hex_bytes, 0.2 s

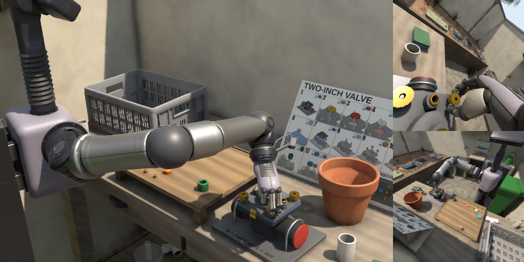R 156 644 933, 0 100 1, 7 0 -100, 20, tips 11 23 104, 20 56 105, 5 56 105, -8 34 51. Base. Camera 768, -2 42 91, 100 4 0

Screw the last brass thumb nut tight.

7F880F7FE7F37FC387B2980A7E48017FE8288057FF820804800800800800800800
